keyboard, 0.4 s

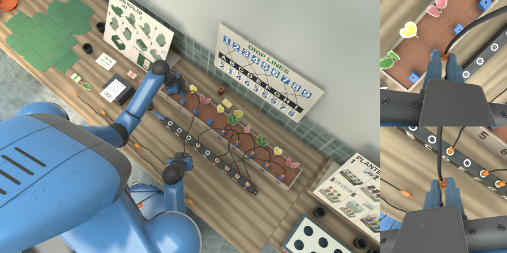R -20 1329 360, 20 82 53, 97 -25 1, 11. L -34 1310 660, 38 92 -2, -9 1 -100, 11. Base. Camera 1510, 0 94 35, 100 0 0

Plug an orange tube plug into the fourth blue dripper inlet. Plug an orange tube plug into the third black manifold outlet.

R> d3 f56 w82 i11 e13 j8 x11 L> d78 f36 s60 k1 q3 l15 x11
